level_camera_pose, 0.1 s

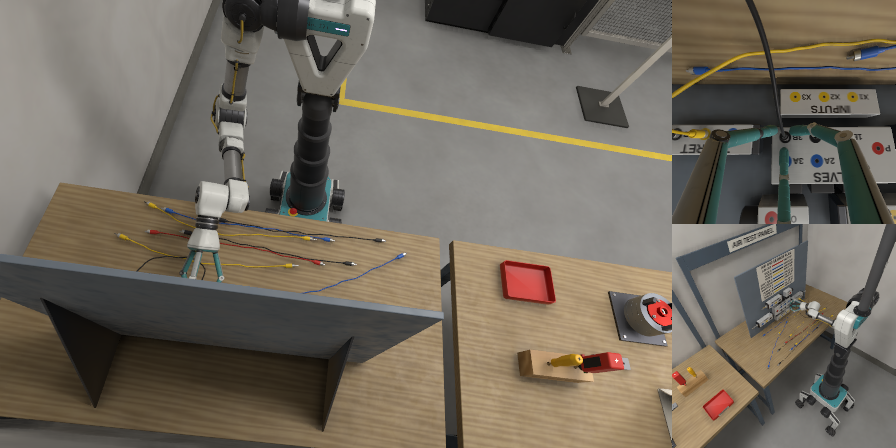R -240 1041 252, -7 42 -91, 84 -46 -28, 27, tips 0 -18 200, 14 8 198, -23 13 201. Base. Camera 1964, 12 89 44, 99 -13 0
R440760313493542409584454472027t500500500i500500500m500500500 B500500500

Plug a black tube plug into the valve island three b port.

R440761314491529405585452478026t500498499i501501500m505497499
